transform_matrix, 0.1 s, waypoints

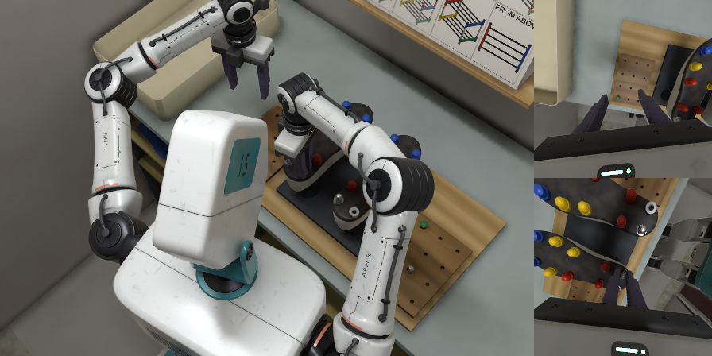R 416 62 185, 0 0 -100, -100 0 0, 15. L 528 268 221, 0 0 -100, 10 -99 0, 70. Base. Camera -190 -328 1344, 40 33 -85, 52 -85 -8
right matrix: -0.002 -1.000 -0.003 0.416 -1.000 0.002 -0.003 0.062 0.003 0.003 -1.000 0.185; gripper: 0.015
left matrix: 0.995 0.102 -0.003 0.528 0.102 -0.995 0.004 0.268 -0.003 -0.005 -1.000 0.221; gripper: 0.070
base: 0.000 0.000 0.000

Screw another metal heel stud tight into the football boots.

right matrix: -0.002 -1.000 -0.003 0.417 -1.000 0.002 -0.003 0.062 0.003 0.003 -1.000 0.187; gripper: 0.025
left matrix: 0.995 0.095 -0.003 0.529 0.095 -0.995 0.002 0.269 -0.003 -0.002 -1.000 0.221
base: 0.000 0.000 0.001
